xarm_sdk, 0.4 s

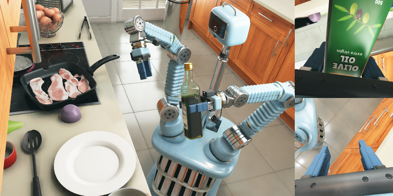R 281 -265 1006, 27 48 -83, 94 6 34, 62. L 409 -25 1027, 74 -68 -5, 62 64 45, 66. Camera 1199 140 1670, -72 -30 -62, -45 89 10
right.set_servo_cartesian([281.0, -265.2, 1005.5, 157.5, -25.9, 103.9])
right.set_gripper_position(561)
left.set_servo_cartesian([408.7, -24.9, 1026.7, 95.8, 63.2, 52.6])
left.set_gripper_position(598)

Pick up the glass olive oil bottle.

right.set_servo_cartesian([330.6, -217.4, 1060.7, 166.3, -36.8, 82.2])
left.set_servo_cartesian([422.7, -12.6, 973.1, 91.7, 53.0, 57.7])
left.set_gripper_position(507)
